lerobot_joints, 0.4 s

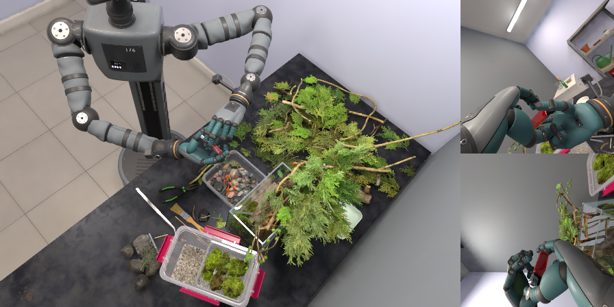R joints 60 -11 -92 64 -115 -37 -52, 390 305 1139, -31 62 72, 77 60 -20, 67, tips 15 7 124, 24 99 125, 6 79 125, -10 42 61, -21 40 55. L joints 75 117 -79 129 -1 14 87, 398 296 1130, 66 -27 -70, -59 39 -71, 46, tips 15 -16 124, 24 -77 125, 7 -78 125, -10 -40 66, -21 -39 60. Torso joints 752. Camera 925 277 2042, -48 7 -88, -1 100 8
{"right_j1.pos": 60.4, "right_j2.pos": -10.5, "right_j3.pos": -92.3, "right_j4.pos": 64.2, "right_j5.pos": -115.0, "right_j6.pos": -36.6, "right_j7.pos": -51.8, "right_grip.pos": 70, "right_thumb_x.pos": 15.4, "right_thumb_y.pos": 7.1, "right_thumb_z.pos": 124.0, "right_index_x.pos": 23.8, "right_index_y.pos": 99.1, "right_index_z.pos": 125.2, "right_middle_x.pos": 6.1, "right_middle_y.pos": 79.0, "right_middle_z.pos": 125.2, "right_ring_x.pos": -9.8, "right_ring_y.pos": 41.7, "right_ring_z.pos": 60.5, "right_little_x.pos": -21.0, "right_little_y.pos": 40.4, "right_little_z.pos": 55.0, "left_j1.pos": 74.6, "left_j2.pos": 117.0, "left_j3.pos": -79.1, "left_j4.pos": 129.0, "left_j5.pos": -0.8, "left_j6.pos": 14.4, "left_j7.pos": 87.0, "left_grip.pos": 48, "left_thumb_x.pos": 14.9, "left_thumb_y.pos": -15.9, "left_thumb_z.pos": 124.2, "left_index_x.pos": 23.8, "left_index_y.pos": -77.2, "left_index_z.pos": 125.4, "left_middle_x.pos": 6.6, "left_middle_y.pos": -77.5, "left_middle_z.pos": 125.4, "left_ring_x.pos": -10.0, "left_ring_y.pos": -40.3, "left_ring_z.pos": 65.9, "left_little_x.pos": -21.2, "left_little_y.pos": -38.9, "left_little_z.pos": 59.9, "t1.pos": 751.6}

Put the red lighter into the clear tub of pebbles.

{"right_j1.pos": 60.4, "right_j2.pos": -10.6, "right_j3.pos": -92.3, "right_j4.pos": 64.3, "right_j5.pos": -115.0, "right_j6.pos": -36.6, "right_j7.pos": -51.8, "right_grip.pos": 54, "right_thumb_x.pos": 15.0, "right_thumb_y.pos": 10.9, "right_thumb_z.pos": 125.1, "right_index_x.pos": 24.6, "right_index_y.pos": 98.9, "right_index_z.pos": 126.0, "right_middle_x.pos": 6.1, "right_middle_y.pos": 76.0, "right_middle_z.pos": 125.0, "right_ring_x.pos": -9.8, "right_ring_y.pos": 41.7, "right_ring_z.pos": 60.4, "right_little_x.pos": -20.6, "right_little_y.pos": 40.5, "right_little_z.pos": 55.2, "left_j1.pos": 74.7, "left_j2.pos": 116.9, "left_j3.pos": -79.4, "left_j4.pos": 129.0, "left_j5.pos": -0.8, "left_j6.pos": 14.3, "left_j7.pos": 86.8, "left_grip.pos": 42, "left_thumb_x.pos": 15.1, "left_thumb_y.pos": -16.1, "left_thumb_z.pos": 124.2, "left_index_x.pos": 23.8, "left_index_y.pos": -71.9, "left_index_z.pos": 125.4, "left_middle_x.pos": 6.6, "left_middle_y.pos": -72.2, "left_middle_z.pos": 125.4, "left_ring_x.pos": -10.0, "left_ring_y.pos": -40.5, "left_ring_z.pos": 65.9, "left_little_x.pos": -20.9, "left_little_y.pos": -38.8, "left_little_z.pos": 59.9, "t1.pos": 751.6}
